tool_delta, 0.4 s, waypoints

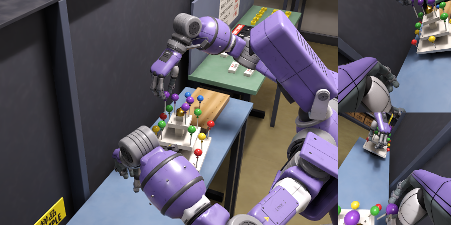R -1 696 1159, 0 100 0, -72 0 -69, 18, tips 15 30 124, 24 63 125, 6 63 125, -10 43 55. L -84 764 824, 0 100 0, 40 0 -91, 42, tips 15 -18 124, 24 -75 126, 6 -75 126, -10 -41 66. Camera 980, 1 55 83, 100 -2 0

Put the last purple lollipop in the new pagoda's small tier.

R507497495500500500486t501510497i499496499m500496499r500500500 L500500500500500500501t500500500i500500500m500500500r500500500
